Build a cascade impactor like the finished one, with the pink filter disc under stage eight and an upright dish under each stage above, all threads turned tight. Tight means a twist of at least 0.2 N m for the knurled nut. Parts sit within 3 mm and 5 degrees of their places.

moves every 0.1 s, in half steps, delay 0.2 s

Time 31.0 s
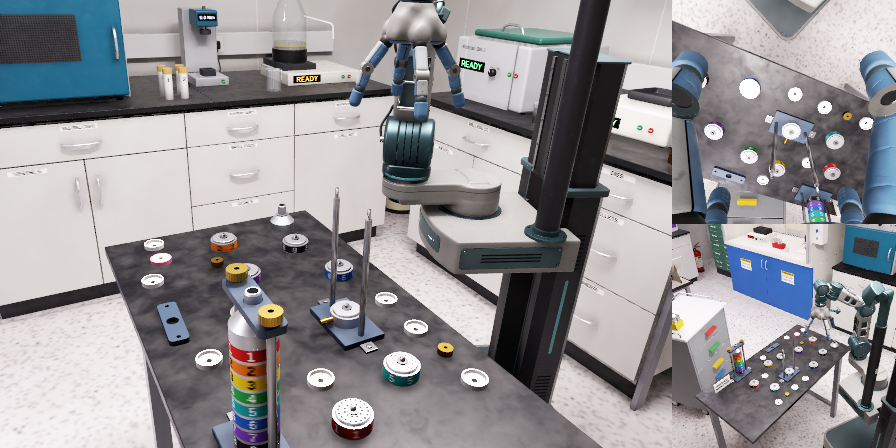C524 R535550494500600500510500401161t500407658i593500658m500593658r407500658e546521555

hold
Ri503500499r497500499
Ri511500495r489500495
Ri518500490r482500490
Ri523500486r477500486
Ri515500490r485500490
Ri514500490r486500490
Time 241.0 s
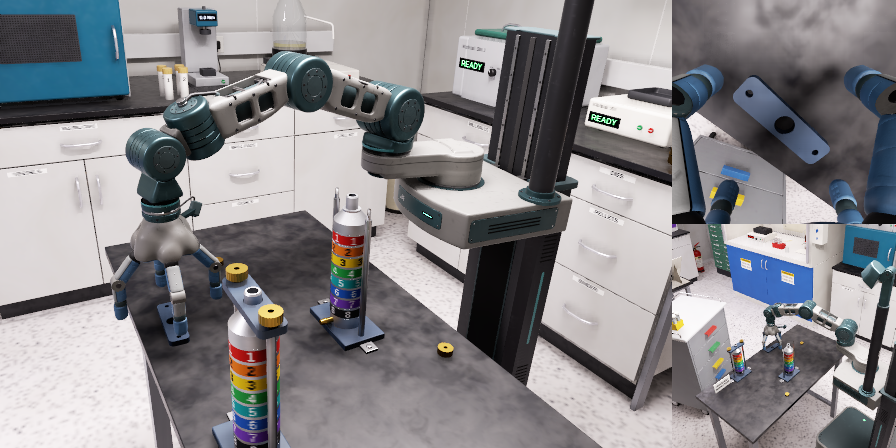C524 R435634452500600500544500410138t500421658i578500659m500578659r422500659e486547498

R500524500t500499499i501500499m500502499r499500499
R502512499t500496499i507500498m500506498r493500498
Rt500492499i513500498m500511498r487500498
R502504499t500498500i508500499m500504499
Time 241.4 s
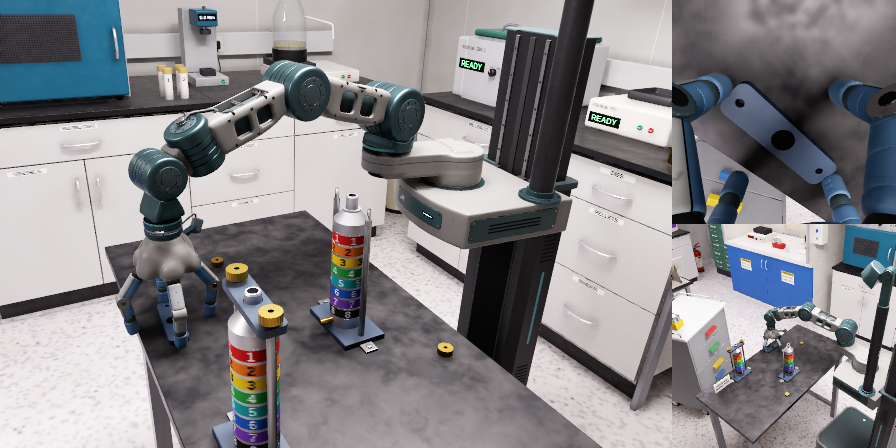C524 R435640452500600500544500410130t500425658i570500659m500573659r429500659e485550497

R502502499500500500500i505500499
Ri505500499
R500500500
Rt500503500i497500500m500497500r503500500
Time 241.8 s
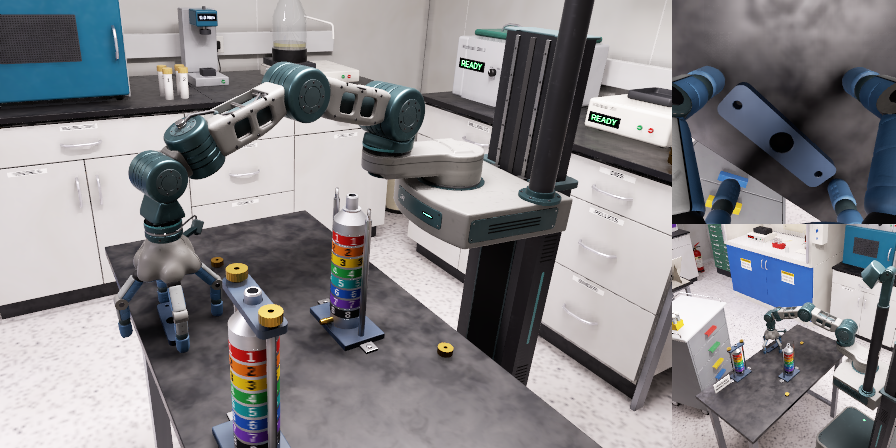C524 R435640452500600500544500410136t500422658i578500657m500577658r423500658e485550497

Rt500511500i487500501m500489500r512500500
Rt500511500i486500501
Rt500511500i487500500m500489500r512500500
Rt500499500i497500500m500497500r500500499
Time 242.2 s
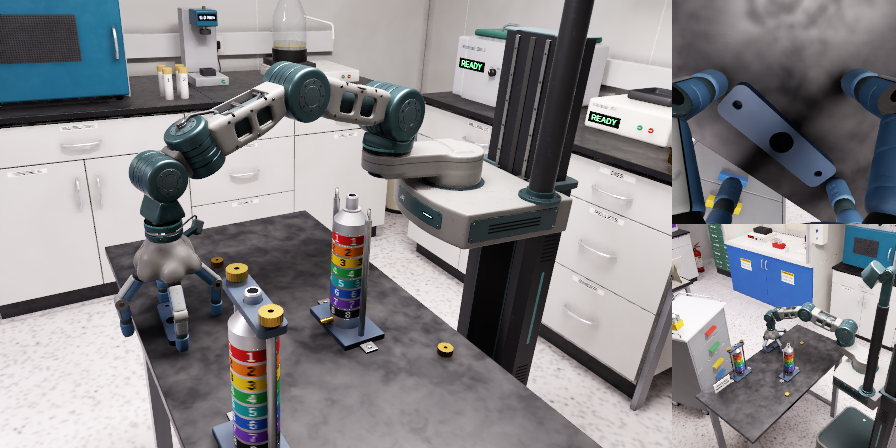C524 R435640452500600500544500410121t500430658i570500658m500570658r432500658e485550497

Rt500504500i495500500m500492500r506500500
Rt500510500i488500500m500483500r514500500
Rt500517499i480500499m500476499r522500499
Rm500476499
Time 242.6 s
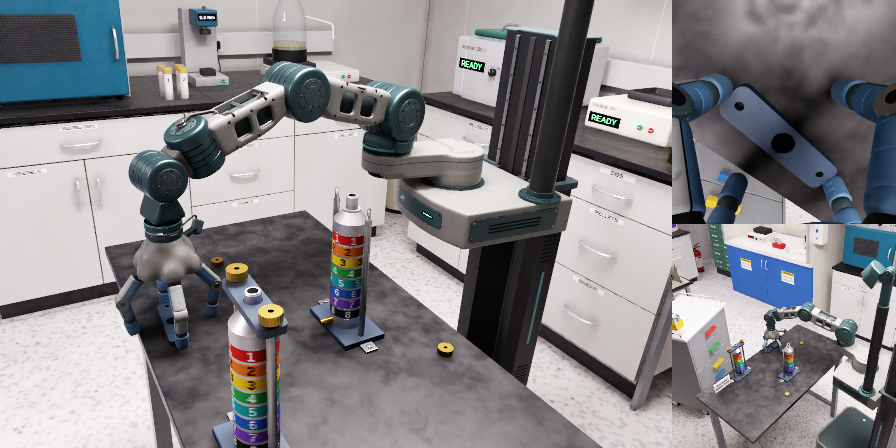C524 R435640452500600500544500410118t500432657i564500658m500568657r439500658e485550497

Rt500520498i484500498m500471497r517500497
Rt500520499i494500500m499470497
Rt500519499i501500500m499471497r516500497
Ri504500501m498471497
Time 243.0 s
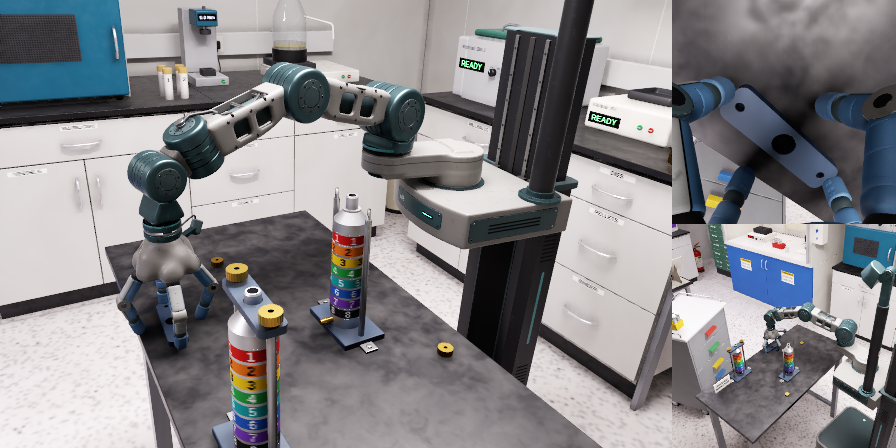C524 R434640451500600500544500410116t500434657i547500656m500568657r447500657e485550497

Rm497472498
R504500502m496472498r514500498
R504498502m496472498
R505492503m495472498
R505486503t499518500m494472498r513501498
R501474502t500517499i493500499m497473498
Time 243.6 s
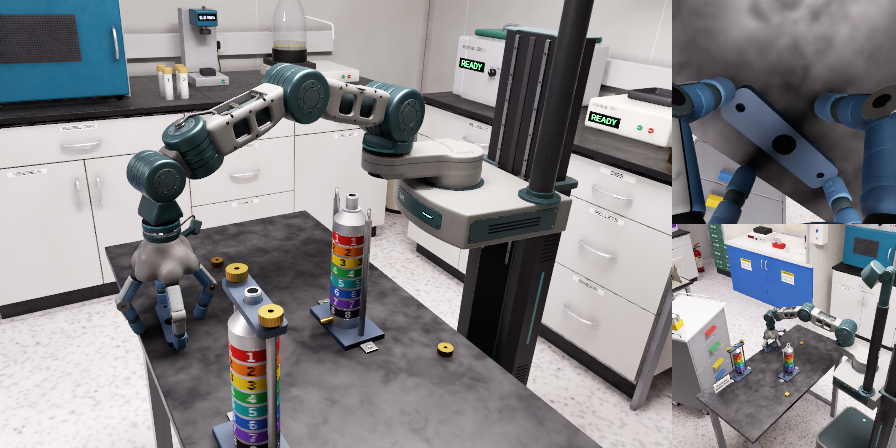C524 R435640451500600500544500410116t500434657i549500657m500569657r451500657e485550497

R500462500t500514500i496500499m497477499r498500500
R503442500t500512500i501500500m498480499r493500501
R507424502t500509501i508500501m498485500r489500502
R521414503t500508500i510500501m499487500r489500501
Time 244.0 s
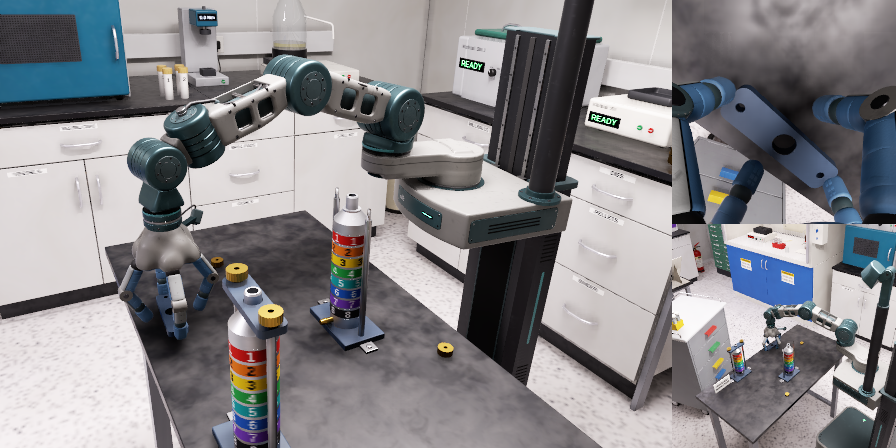C524 R435632452500600500544500410117t500433657i546500656m500569657r457500656e486545498

R541410502t500509500i506500501m499486500r493500501
R561414501t500514499i496500499m498479499r504500499
R578424500500498497500t500518499i486500498m497471498r513500498
R587432500t500518499m497470498r513500498
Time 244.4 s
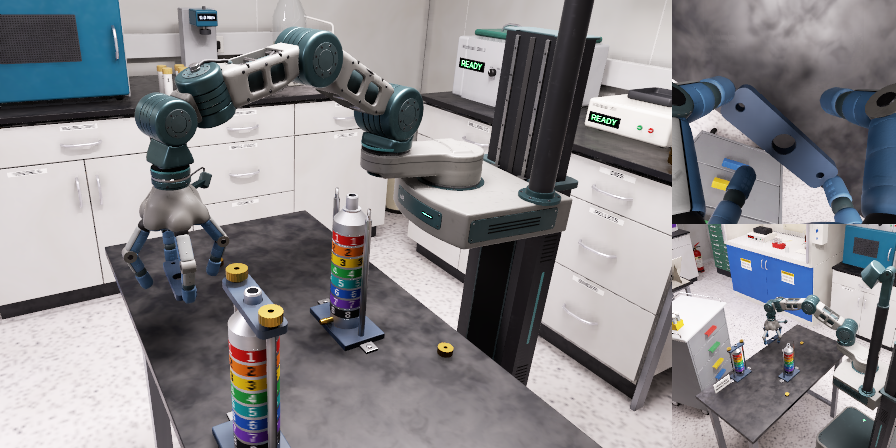C524 R443613452499600500544500410117t500433657i554500657m500569657r448500657e493531502

R588436502500496497500i492500499m497472498e547448531
R588438502t500514500i502500501m497476499r498500501
R588438502503498497500t500510500i510500501m498482499r491500501
R589436501503498497500t500508501i513500502m499486500r487500502
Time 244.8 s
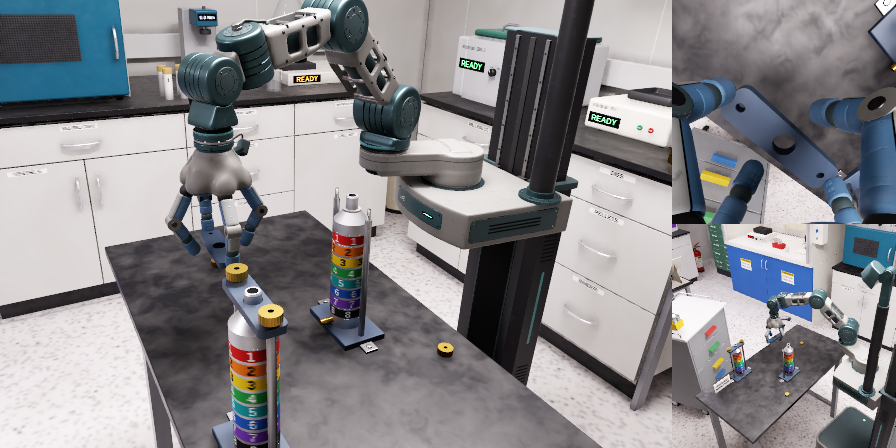C524 R461599452500600499546499411116t500434657i542500656m500569657r460500656e504518509

R591438499500496497500t500507500i512500501m499489500r487500501
R591438502t500508500i506500500m499487500r493500500
R589438503t500513500i496500500m498480500r504500500
R589438501503498497500t500518499i486500498m497471498r515500498
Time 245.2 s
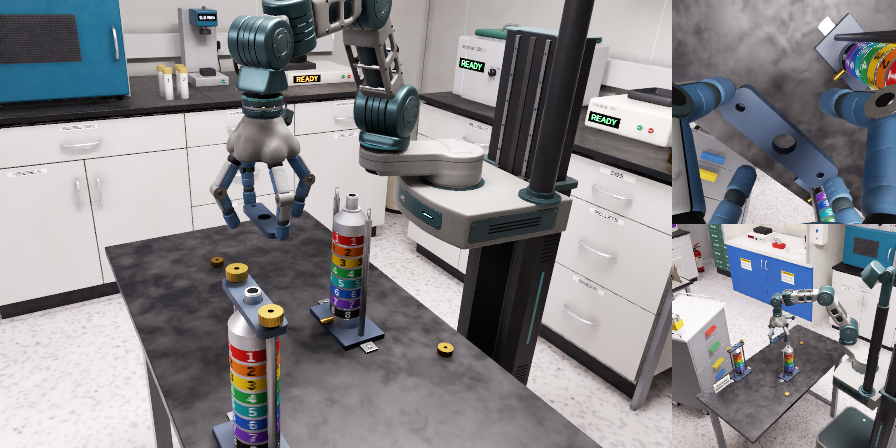C524 R480586453500600499547499412117t500433657i555500658m500569657r446500657e515510515

R588438499502496499500i485500498m497470498r515500498
R582450499m497470498
R574464501502498499500t500515500i499500500m497475499r499500500
R550490500t500511500i509500501m498481499r491500501
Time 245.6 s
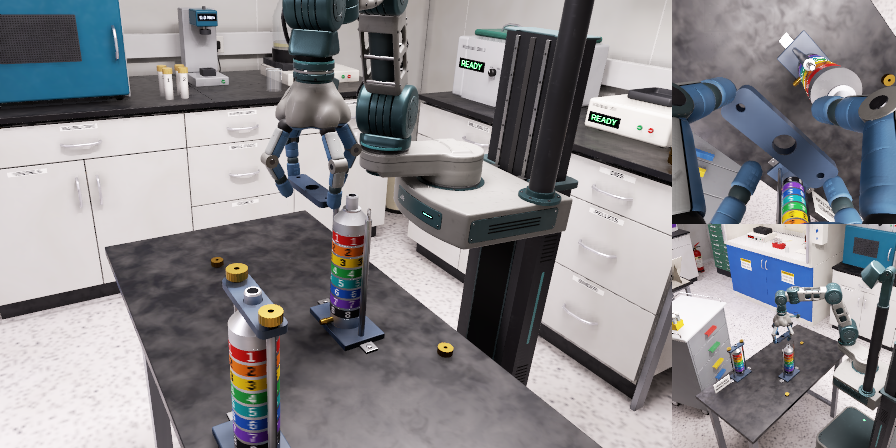C524 R499573453500600500549499413116t500434657i542500656m500569657r460500655e523505521

R526514499502498496500t500508500i514500502m499485500r487500502
R510518499t500507500i514500501m499488500r487500501
Ri508500501m499487500r492500501
Rt500512500i497500500m498480500r503500500
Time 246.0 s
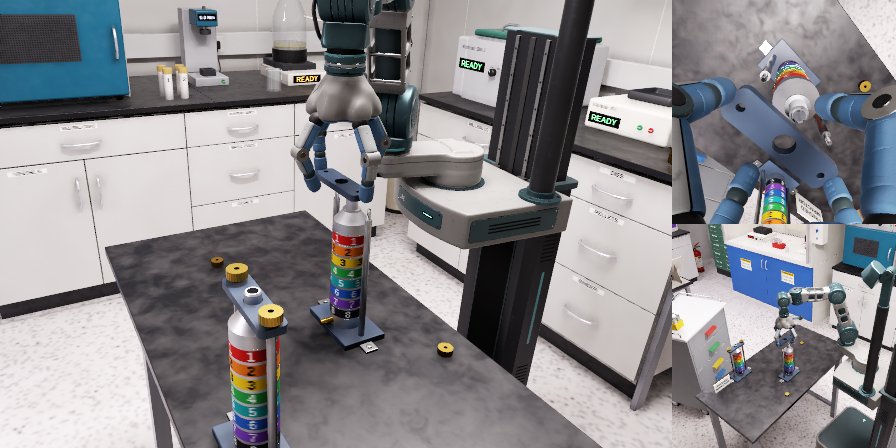C524 R506574453502600501550500413117t500433657i553500657m500569657r449500657e525504521

R500500500t500517499i487500498m497472498r513500498
Rt500518499i485500498m497470498r515500498
Rm497470497
Rt500515500i499500500m497475499r501500500
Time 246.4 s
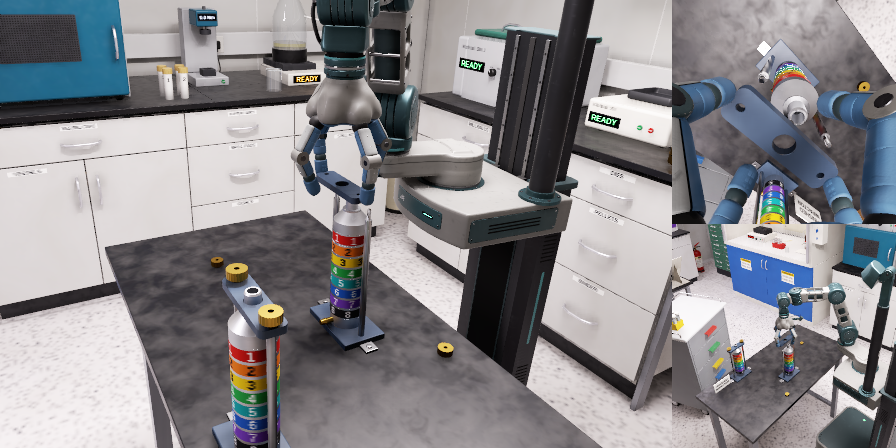C524 R506574453502600501550500413116t500434657i546500656m500569657r456500656e525504521

R500500503t500511500i508500501m498481499r492500501
Rt500508500i513500502m499485500r487500502
Rt500507500i513500501m499488500r487500501
Rm499488501
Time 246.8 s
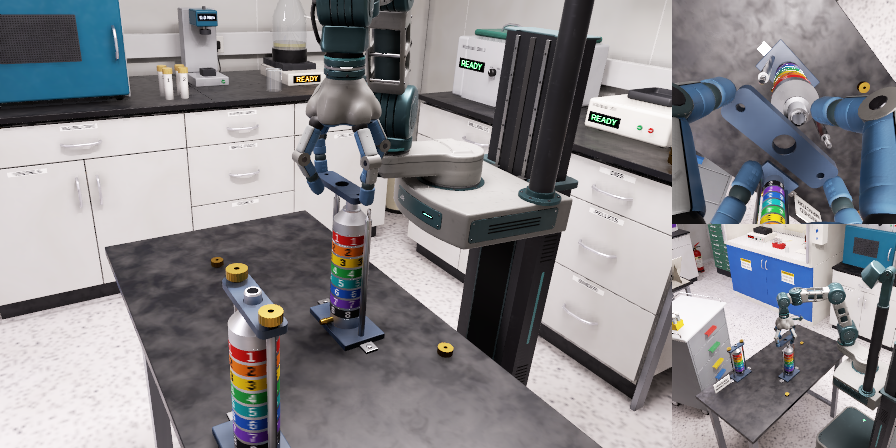C524 R506574453502600501550499413117t500434657i548500657m500569657r453500656e525504522

Rt500511500i499500500m498482500r501500500
R503500503t500516500i488500499m497473499r511500499
R511500507498500501500t500518499i485500498m497470497r515500498
R519500510498502504500m497470497
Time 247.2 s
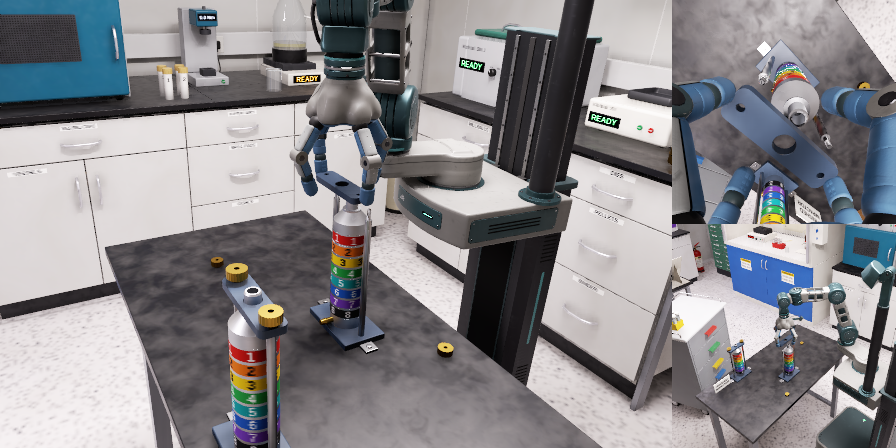C524 R506574453502600501550499413117t500434657i552500657m500569657r450500657e525504522

R522502513t500516500i497500500m497474499r503500500
R519510510500500503500t500512500i506500501m498480499r494500501
R509516505t500509500i512500502m498485500r488500502
R504520502t500507500i513500501m499488500r487500501
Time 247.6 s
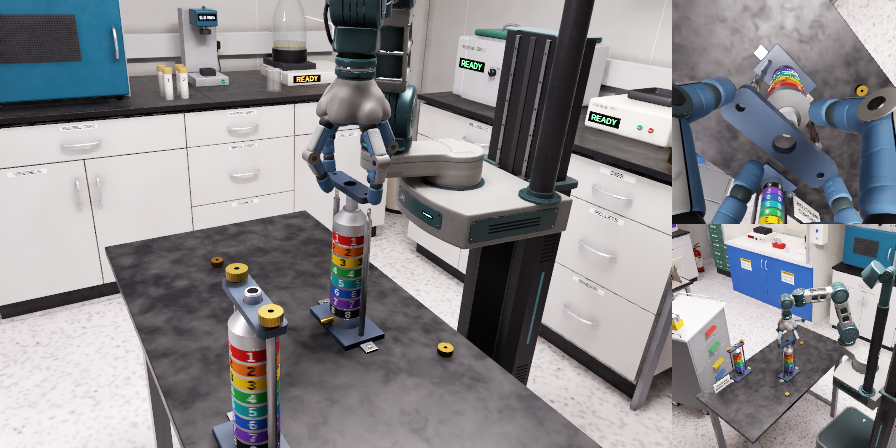C524 R510576455500600500549500413116t500433657i543500656m500569657r458500656e528503525

R501520502i511500501m499489500r490500501
R500518500t500509500i502500500m499484500r498500500
R500516500t500514500i492500499m498476499r508500499
R500514500t500518500i484500498m497470498r515500498
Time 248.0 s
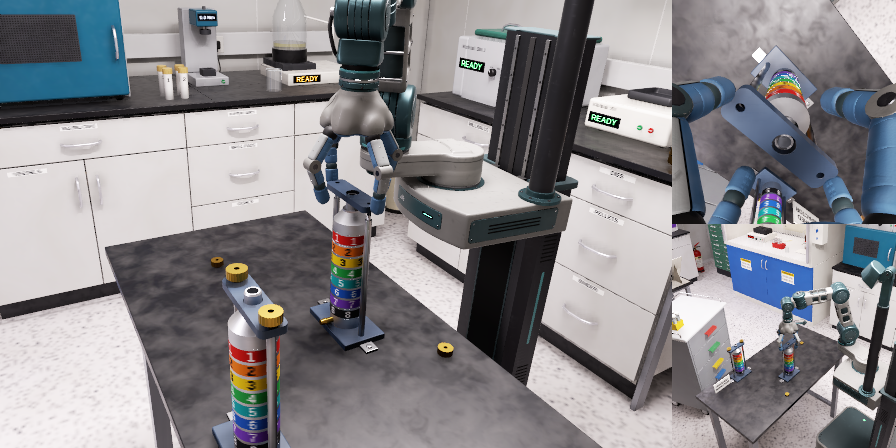C524 R511580456500600500549500413117t500433657i556500658m500569657r446500657e527503525

R500510500t500518499m497470498
R500508500i493500499m497472498r507500499
R500506503t500514500i503500501m498477499r497500501
R498504501t500510500i511500501m498483500r490500501
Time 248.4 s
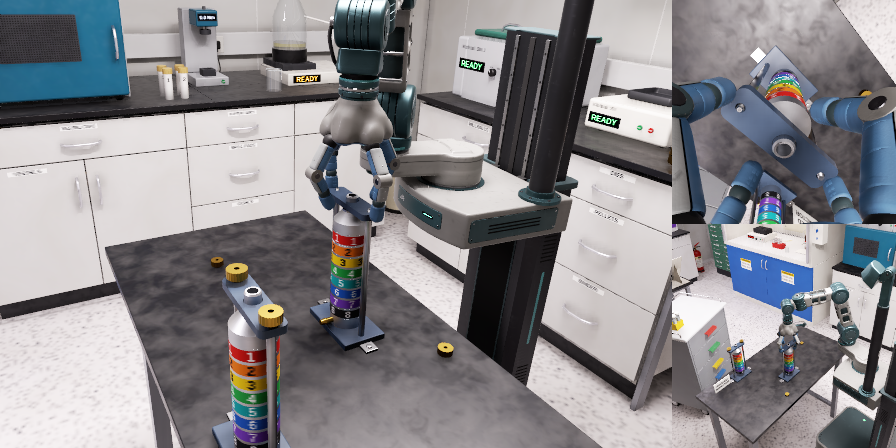C524 R511583455500600500549500413116t500434657i542500656m500569657r460500656e527503524

R500502500t500508500i513500501m499486500r487500501
R500500500t500506500i512500501m499489500r488500501
Rt500508501i506500501m499486501r494500501
Rt500512500i496500500m498479500r504500500
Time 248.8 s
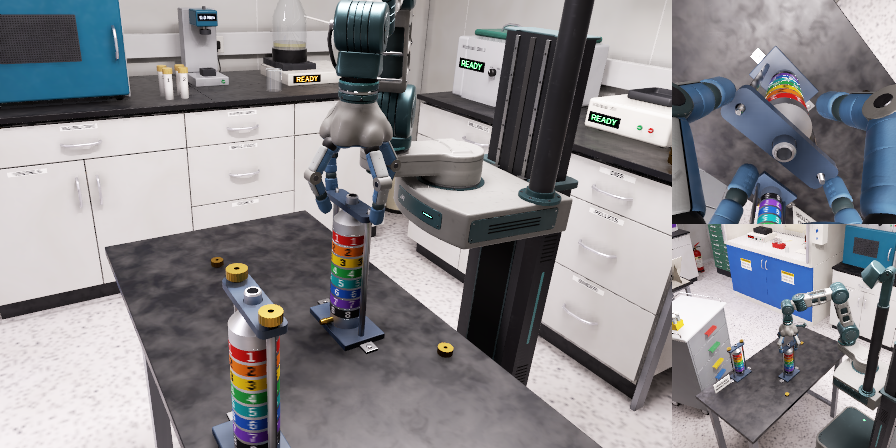C524 R511583456500600500549500413117t500433657i553500657m500569657r448500657e527503525

Rt500508500i495500499m499486500r505500499
Rt500501500i499500500m500498500r501500500
Rt500498500i504500500m500502500r496500500
Rt500496500i507500500m500504500r493500500
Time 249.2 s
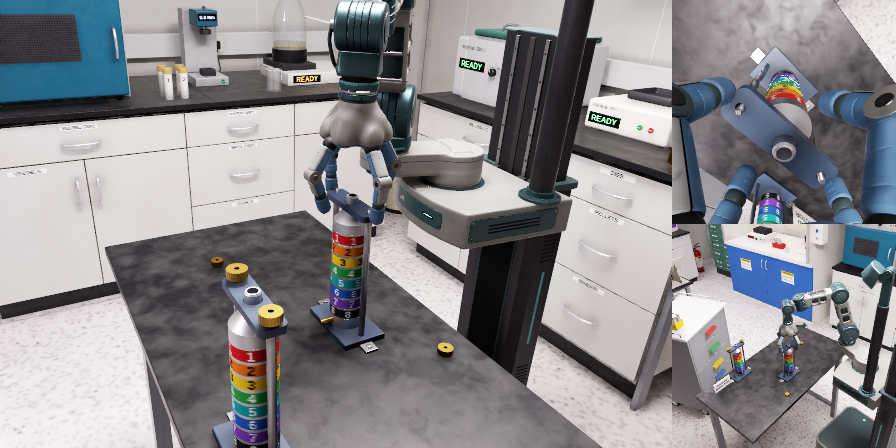C524 R511583456500600500549500413118t500433657i551500657m500570657r450500657e527503525

Rt500492500i513500500m500508500r486500500
Rt500481500i527500500m500519500r471500501
Rt500488500i524500500m500514500
Rm500505500
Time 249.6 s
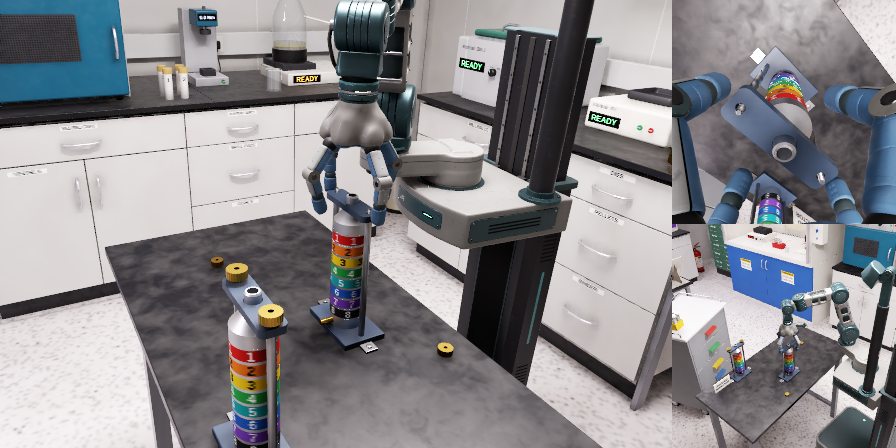C524 R511583456500600500549500413137t500423658i566500658m500579657r435500658e527503525

Rt500501500m500497500r493500499
Rt500501500
hold
Ri501500500
